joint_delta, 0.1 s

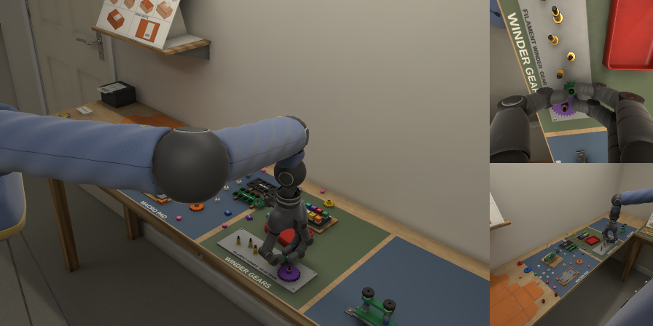R joints 103 53 -117 99 -73 5 127, 760 -419 833, 0 0 -100, 99 15 0, 6, tips 0 -16 158, 15 14 160, -15 10 159. Torso joints 648. Base. Camera 224 -1321 1699, 37 79 -49, 91 -42 1

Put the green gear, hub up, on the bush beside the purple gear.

R494500500499505496499497t500502499i500498499m500500500 B500500500
